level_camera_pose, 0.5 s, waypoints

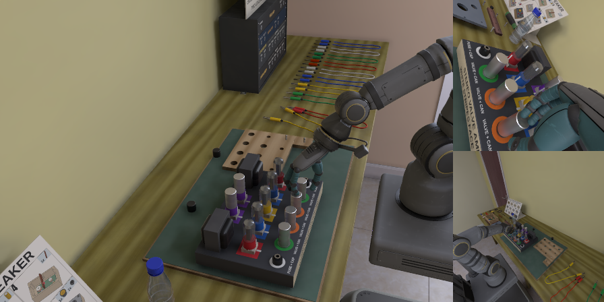R 148 660 816, 0 100 0, -97 0 -24, 28, tips 13 19 104, 18 60 105, 3 60 105. Base. Camera 781, -3 55 83, 100 5 0
R537665454500600500403500476028t500500500i500500500m500500500 B500500500

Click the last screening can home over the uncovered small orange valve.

R537669454500600500403500476029i500499500m500501501
